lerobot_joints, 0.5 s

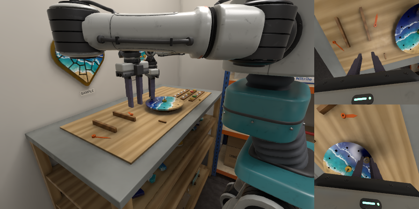R joints 89 5 -94 47 -89 86 -19, 599 -64 66, 1 0 -100, 88 -48 1, 23. L joints 93 41 -89 102 93 -92 -120, 460 180 121, 0 0 -100, -2 -100 0, 37. Torso joints 378. Base. Camera -15 566 334, 63 -69 -35, -75 -67 -2
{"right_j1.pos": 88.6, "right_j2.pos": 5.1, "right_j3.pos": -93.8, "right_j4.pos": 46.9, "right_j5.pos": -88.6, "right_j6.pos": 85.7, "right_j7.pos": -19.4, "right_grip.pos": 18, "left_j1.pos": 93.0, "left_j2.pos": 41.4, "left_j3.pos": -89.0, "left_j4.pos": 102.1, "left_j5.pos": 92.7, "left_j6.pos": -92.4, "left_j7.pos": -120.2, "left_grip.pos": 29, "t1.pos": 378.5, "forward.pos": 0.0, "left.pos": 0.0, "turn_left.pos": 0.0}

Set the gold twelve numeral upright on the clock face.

{"right_j1.pos": 88.1, "right_j2.pos": 5.0, "right_j3.pos": -94.0, "right_j4.pos": 46.7, "right_j5.pos": -88.8, "right_j6.pos": 85.2, "right_j7.pos": -19.5, "right_grip.pos": 0, "left_j1.pos": 93.0, "left_j2.pos": 41.4, "left_j3.pos": -89.0, "left_j4.pos": 102.0, "left_j5.pos": 92.7, "left_j6.pos": -92.4, "left_j7.pos": -120.2, "left_grip.pos": 29, "t1.pos": 378.4, "forward.pos": 0.0, "left.pos": -0.1, "turn_left.pos": 0.0}
